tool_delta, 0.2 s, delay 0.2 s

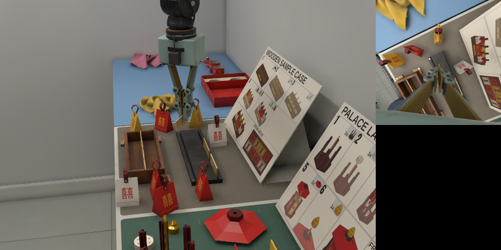R -24 549 1379, 1 100 1, 92 -1 -40, 1. Camera 651, -1 40 92, 100 3 0

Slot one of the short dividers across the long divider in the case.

R468476492501499535499
